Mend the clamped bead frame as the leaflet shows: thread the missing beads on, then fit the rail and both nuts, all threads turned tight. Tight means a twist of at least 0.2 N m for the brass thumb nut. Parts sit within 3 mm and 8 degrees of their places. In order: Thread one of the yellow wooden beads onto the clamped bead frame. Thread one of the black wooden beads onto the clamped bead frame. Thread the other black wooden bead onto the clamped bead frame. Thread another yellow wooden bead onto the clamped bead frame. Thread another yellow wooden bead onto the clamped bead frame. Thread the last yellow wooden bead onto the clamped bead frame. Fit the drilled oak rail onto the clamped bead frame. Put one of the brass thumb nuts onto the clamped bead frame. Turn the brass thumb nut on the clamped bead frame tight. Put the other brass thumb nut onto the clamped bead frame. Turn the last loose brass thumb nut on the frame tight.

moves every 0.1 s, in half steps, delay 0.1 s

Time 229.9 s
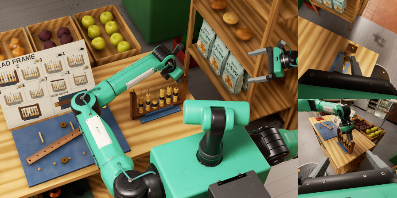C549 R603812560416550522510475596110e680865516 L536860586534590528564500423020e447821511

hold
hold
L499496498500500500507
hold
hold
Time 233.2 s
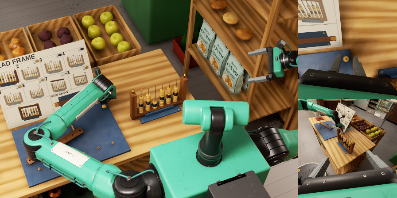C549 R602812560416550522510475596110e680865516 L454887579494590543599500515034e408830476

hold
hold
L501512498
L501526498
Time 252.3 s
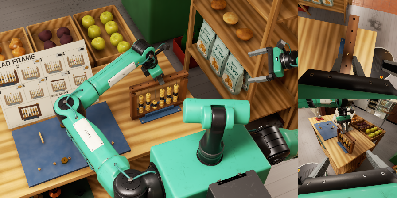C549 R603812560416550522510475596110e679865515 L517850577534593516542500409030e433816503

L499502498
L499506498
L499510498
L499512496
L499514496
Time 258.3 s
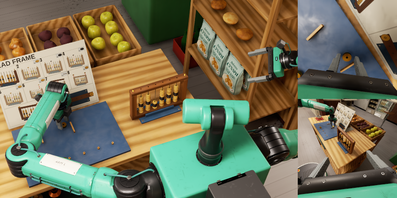C549 R602812560416550522510475596110e679865516 L412895549500600500539500592041e398826457

hold
hold
L499498498500500500460
hold
hold
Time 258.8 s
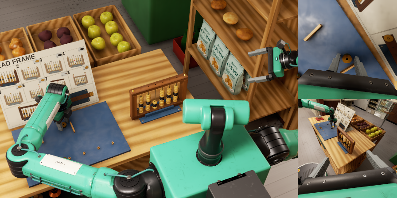C549 R602812560416550522510475596110e679865516 L412895549500600500539500592041e398826457

hold
L501498498
hold
hold
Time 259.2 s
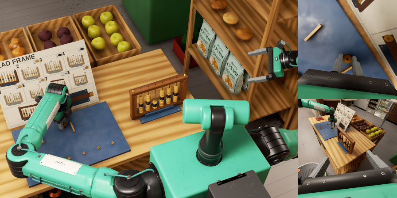C549 R602812560416550522510475596110e679865516 L412895549500600500539500592026e398826457

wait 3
L501482498
L504464501500498500500
L526444512500494500500
L551434526500490500500e512474535
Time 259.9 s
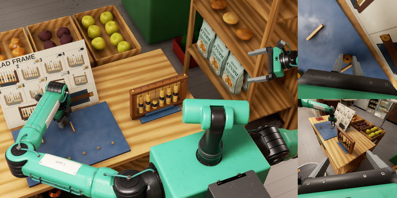C549 R602812560416550522510475596110e679865516 L413891549500600500537500593026e399824458

L569436536500486500500e519474548
L577442542500484500500e525478556
L581446544500484500500
L581444544500484500500
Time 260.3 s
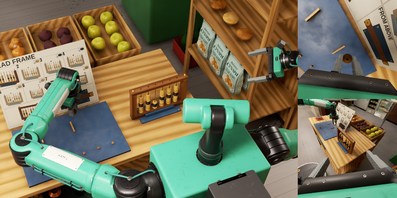C549 R602812560416550522510475596110e679865515 L428877558500600500527500596026e403819470

L581444544500484500500
L581446544500484500500
L583446542501484498500
L584446540501482498500
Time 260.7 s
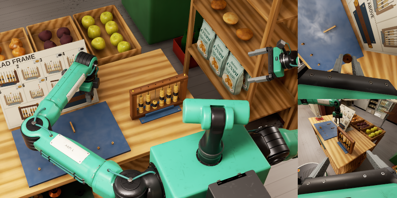C549 R602812560416550522510475596110e679865516 L446865568500600499515501599026e412814483

L584450538502482501500
L587454537502482501500
L590456534500482500500
L593462531500482500500
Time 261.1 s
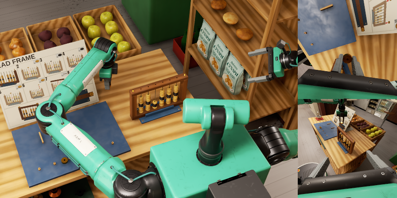C549 R603812560416550522510475596110e679865515 L465855577500600500501500600026e424809496

L596466529502482501500
L597470526502482501500
L600476520501482498500
L603480519501480498500
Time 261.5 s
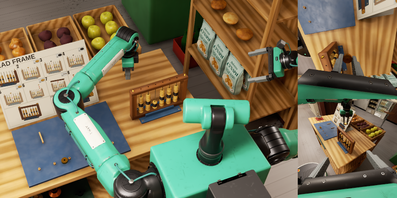C549 R603812560416550522510475596110e679865516 L487848584499600500487500599026e439805507

L602484515500480500500
L603488511500482500500
L604492509502482499500
L606494509502480499500
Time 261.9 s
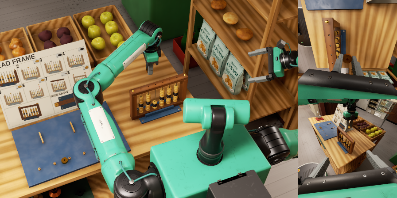C549 R603812560416550522510475596110e679865516 L510845587500600499472500596026e456803515

L605496507500480500500
L605496507500482500500
L603494506502482501500
L594496506502482499500
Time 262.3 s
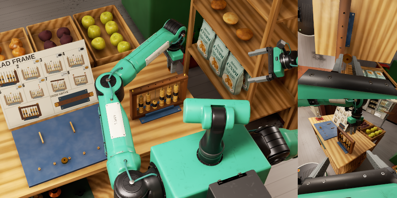C549 R603812560416550522510475596110e679865516 L534845590500600499459500591026e477802520

L564508503502488499500
L532518499500494500500
L509514499
hold
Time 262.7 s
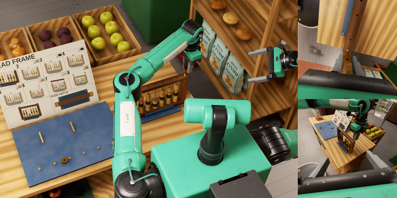C549 R603812560416550522510475596110e679865516 L546848591500600500451500587026e485803521

L499496496
hold
hold
hold
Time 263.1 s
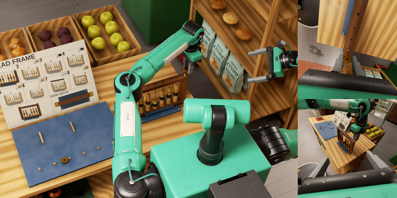C549 R603812560416550522510475596110e679865516 L547848591500600500451500587026e485803521

L497498497
L495498494
hold
hold
hold
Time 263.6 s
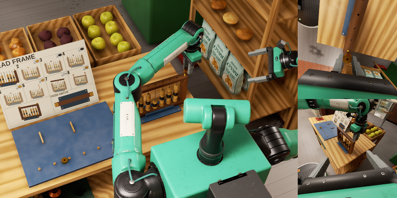C549 R603812560416550522510475596110e679865516 L546848590500600500451500587026e485803521

L492500491
L485502487
L485504489
L490506491
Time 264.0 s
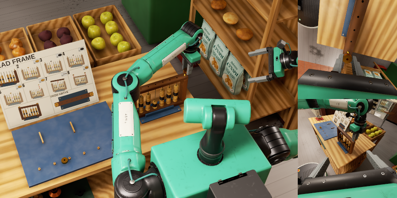C549 R603812560416550522510475596110e679865516 L544848589500600500451500587026e481803521

hold
hold
L499498498
hold
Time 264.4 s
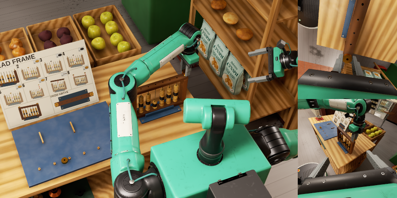C549 R603812560416550522510475596110e679865516 L544849589500600500451500587026e480804521

hold
L499500498
L499504498
L499506496
L499508496
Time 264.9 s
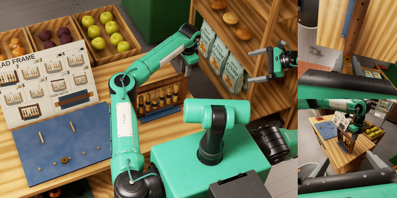C549 R603812560416550522510475596110e679865516 L544850589500600500451500587026e480804521

L499508498
L499508498
hold
hold
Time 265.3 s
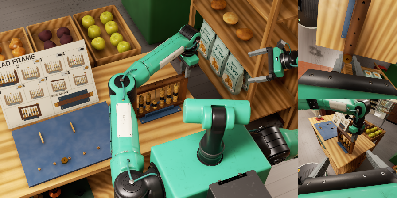C549 R603812560416550522510475596110e679865516 L544852589500600500451500587026e480805521

hold
L499504498500546500500
L499504498500590500500
L499504498500606500500
L497504497500608500500
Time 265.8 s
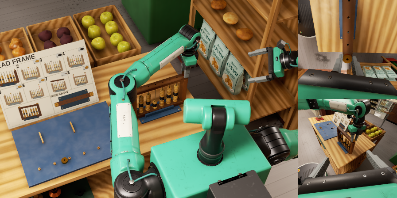C549 R603812560416550522510475596110e679865516 L544852589500600500492500600026e480805521

L497504497500610500500
L497504497500610500500
L499504498500608500500
L499504498500608500500
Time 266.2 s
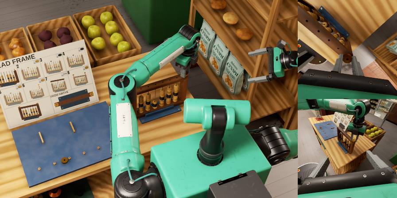C549 R603812560416550522510475596110e679865516 L543852589500600500568500573026e480805521

L499504498500610500500
L497504497500610500500
L497504497500608500500
L499502498500608500500
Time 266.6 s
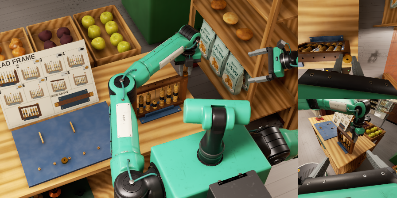C549 R603812560416550522510475596110e679865516 L543852589500600500600500500026e480805521

L499502498500610500500
L499502498500610500500
L499502498500608500500
L499502498500608500500
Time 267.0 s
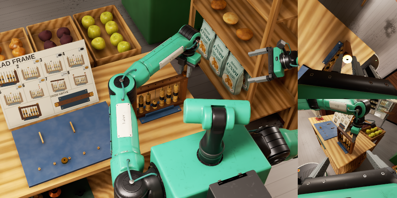C549 R603812560416550522510475596110e679865516 L543852589500600500568500427026e480806521

L499502498500610500500
L499502498500610500500
L499502498500608500500
L499502498500608500500
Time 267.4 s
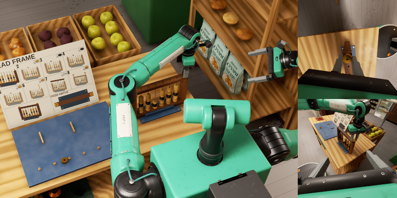C549 R603812560416550522510475596110e679865516 L543852589500600500492500400026e480806521

L499502498500610500500
L499502498500610500500
L499502498500608500500
L499500498500608500500
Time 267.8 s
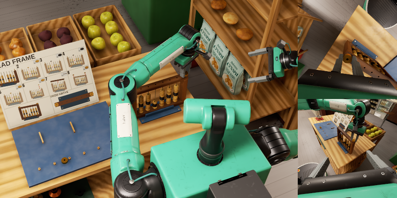C549 R603812560416550522510475596110e679865516 L543852589500600500422500438026e480806521

L499500498500610500500
L499500498500610500500
L499500498500608500500
L499500498500600500510
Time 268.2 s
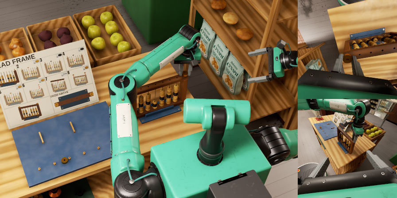C549 R603812560416550522510475596110e679865516 L543852589500600500401500515026e480806521

L499500498500564500509
hold
L499498496
L499498496501492498500
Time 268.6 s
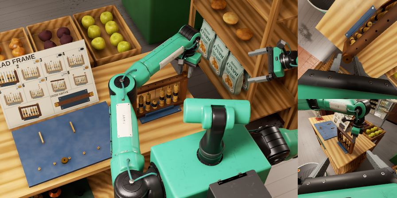C549 R603812560416550522510475596110e679865516 L543852589500600500414500551035e480806521

L499498498501454498500
L499498498500414500500
L499496496500396500500
L499496496500394500500
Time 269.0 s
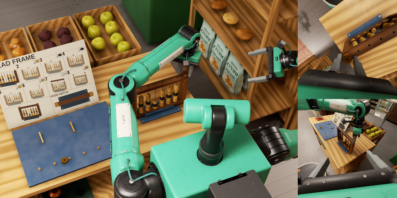C549 R602812560416550522510475596110e679865516 L543852589500600500400500509035e480806521

L499498498500394500500
L499498498500392500500e504508499
L499498498500392500500
L499498496500392500500
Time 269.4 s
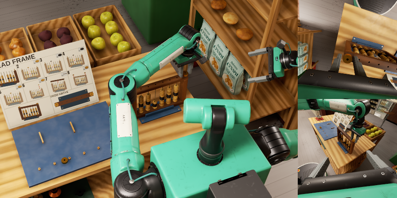C549 R603812560416550522510475596110e679865516 L544852589500600500425500433035e480806521

L499498496500392500500
L499498498500392500500
L499498498502392501500
L499498498502394501500
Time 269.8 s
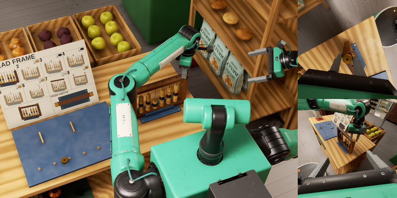C549 R603812560416550522510475596110e679865516 L544852589500600499498499400035e480806521

L497496497501394498500
L499496498501392498500
L499498496500392500500
L499498496500392500500
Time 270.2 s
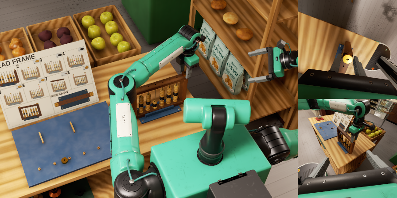C549 R602812560416550522510475596110e679865516 L543852589500600500572500431035e480805521

L499498498500392500500
L499498498500394500500
L499498496500394500500
L499498498500392500500e504506499
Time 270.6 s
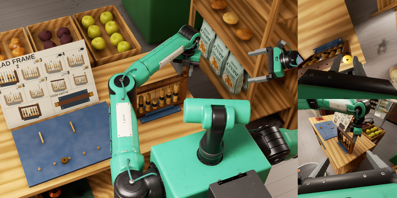C549 R603812560416550522510475596110e679865516 L544852589500600500600500505035e480805521

L499498498500392500500
L499498498500392500500
L499496498500392500500
L499498496500394500500
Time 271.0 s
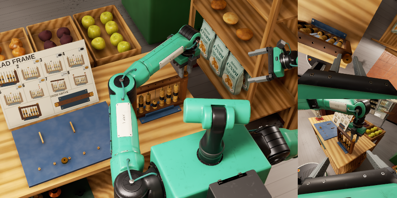C549 R603812560416550522510475596110e679865516 L543852589500600500564500577035e480805521

L499498496500394500500
L499498498500392500500
L499498498500392500500
L499498498500400500500
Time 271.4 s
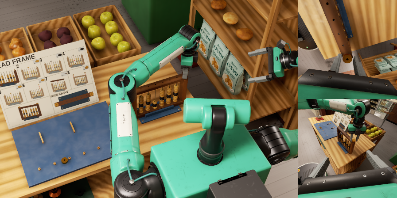C549 R603812560416550522510475596110e679865516 L543852589500600500487500599035e480804521

L499498496500438500500
L499498496
hold
L499496498500500500465
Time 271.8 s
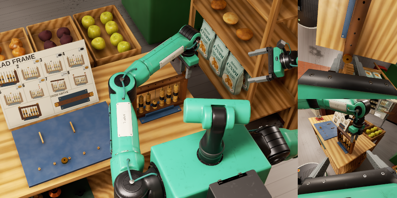C549 R603812560416550522510475596110e679865516 L544852589500600500451500587035e480804521

hold
hold
hold
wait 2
L499498498500546500500
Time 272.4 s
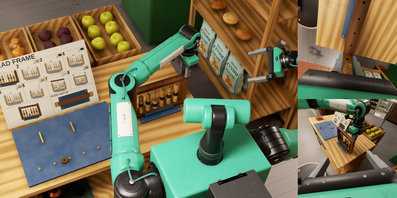C549 R603812560416550522510475596110e679865516 L544852589500600500451500587025e480804521

L499498498500592500500
L499498498500606500500
L499498498500606500500
L499498498500608500500
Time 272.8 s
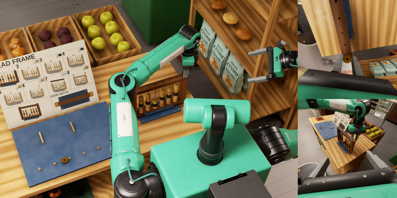C549 R603812560416550522510475596110e679865516 L544852589500600500514500599025e480804521

L499498498500608500500
L499498498500608500500
L499498498500608500500
L499498498500608500500
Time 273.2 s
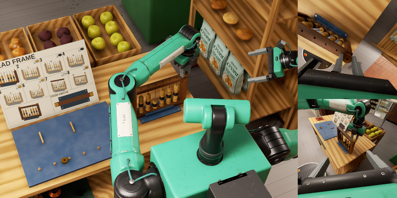C549 R603812560416550522510475596110e679865516 L544852589500600500582500557025e480804521

L499498498500606500500
L499498498500606500500
L499498498500608500500
L499498498500608500500
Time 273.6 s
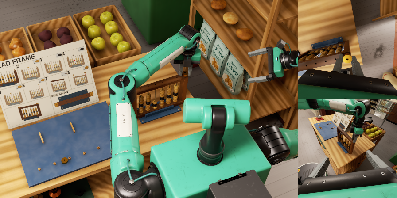C549 R603812560416550522510475596110e679865516 L543852589500600500598500479025e480805521

L499498498500608500500
L499498498500608500500
L499498498500608500500
L499500498500608500500
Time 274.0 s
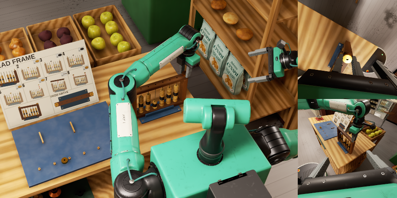C549 R603812560416550522510475596110e679865516 L543852589500600500551500414025e480805521

L499500498500608500500
L499500498500608500500
L499500498500606500500
L499500498500606500500
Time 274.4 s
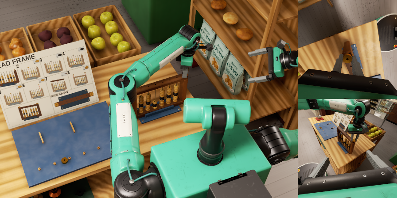C549 R603812560416550522510475596110e679865516 L543852589500600500471500404025e480805521

L499500498500608500500
L499500498500608500500
L499500498500608500500
L499500498500608500500
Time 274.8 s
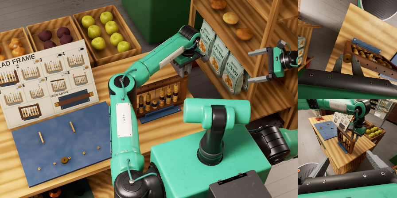C549 R603812560416550522510475596110e679865516 L543852589500600500410500456025e480805521

L499500498500608500500
L499500498500608500500
L499500498500600500510
L499500498500562500500
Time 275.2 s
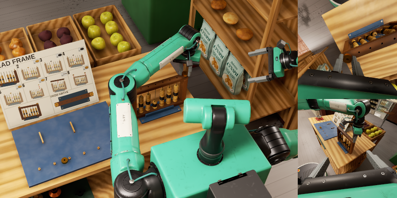C549 R603812560416550522510475596110e679865516 L543852589500600500406500535025e480806521

hold
L499496496
L499496496502492501500
L499496496502454501500e506510502
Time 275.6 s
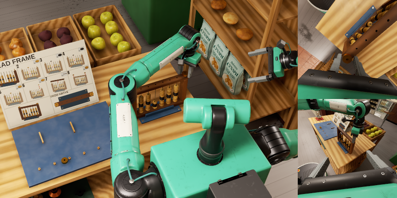C549 R603812560416550522510475596110e679865516 L544852589500600500414500551035e480806521

L499498498500414500500
L499500498501396498500
L499498496501392498500
L497498495500392500500
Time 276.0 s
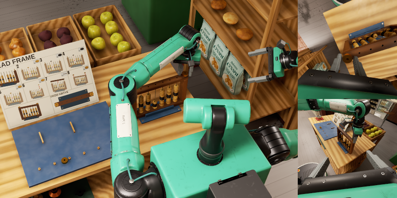C549 R603812560416550522510475596110e679865516 L544852589500600500401500489035e480807521

L499498498500394500500
L501498498500394500500
L499498498500392500500
L497498497501392498500
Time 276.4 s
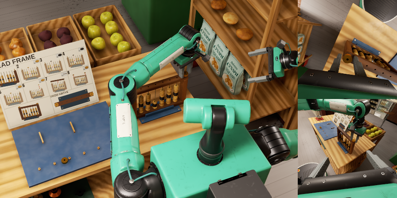C549 R603812560416550522510475596110e679865516 L544852589500600500440499420035e480806521

L497498497501392498500
L499498496500392500500
L501498496500392500500
L499498498500392500500
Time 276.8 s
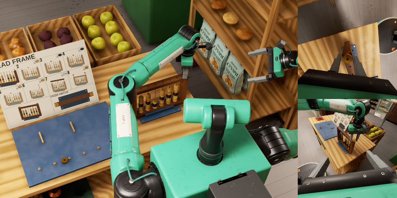C549 R602812560416550522510475596110e679865516 L543852589500600500519500402035e480806521

L497498497500394500500
L499496498500394500500
L499496498500392500500
L499498496502392501500
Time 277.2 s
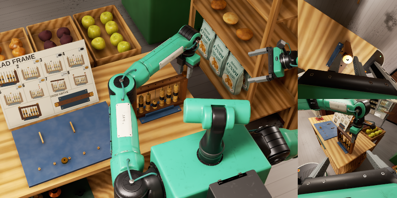C549 R602812560416550522510475596110e679865516 L543852589500600499585500447035e480805521

L499498496502392501500
L499498498500392500500
L499498498500394500500
L499498498500394500500
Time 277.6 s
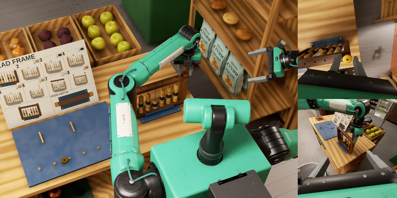C549 R603812560416550522510475596110e679865516 L543852589500600500597500526035e480805521

L499498498500392500500
L499498498500392500500
L499498496500392500500e502508499
L499498496501392498500
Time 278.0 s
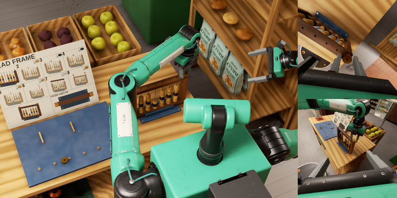C549 R603812560416550522510475596110e679865516 L543852589500600500547500588035e480805521

L499498498500394500500
L499498498500394500500
L499498496500400500500
L499498498500438500500
